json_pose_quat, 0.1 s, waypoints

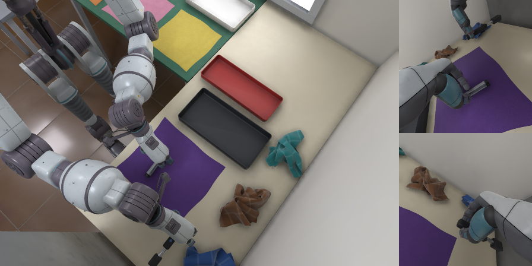R 728 -185 79, -1 0 -100, 100 -1 -1, 18, tips 22 38 153, 30 76 154, 6 77 154. L 499 -58 32, 0 -1 -100, -100 -1 0, 10, tips 22 -42 152, 30 -72 154, 5 -72 155. Base. Camera 784 -165 1047, -21 27 -94, 78 63 0
{"right": {"position": [0.728, -0.185, 0.079], "rotation": [0.005, -0.710, -0.704, 0.002], "gripper": 0.018, "thumb": [0.022, 0.038, 0.153], "index": [0.030, 0.076, 0.154], "middle": [0.006, 0.077, 0.154]}, "left": {"position": [0.499, -0.058, 0.032], "rotation": [0.006, 0.709, -0.705, 0.002], "gripper": 0.010, "thumb": [0.022, -0.042, 0.152], "index": [0.030, -0.072, 0.154], "middle": [0.005, -0.072, 0.155]}, "base": [0.000, 0.000, 0.000]}

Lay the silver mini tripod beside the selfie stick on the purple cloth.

{"right": {"position": [0.728, -0.184, 0.078], "rotation": [0.000, -0.707, -0.707, 0.000], "gripper": 0.004, "thumb": [0.023, 0.061, 0.146], "index": [0.029, 0.060, 0.148], "middle": [0.007, 0.067, 0.150]}, "left": {"gripper": 0.021, "thumb": [0.022, -0.037, 0.153], "index": [0.030, -0.080, 0.155], "middle": [0.006, -0.080, 0.155]}}
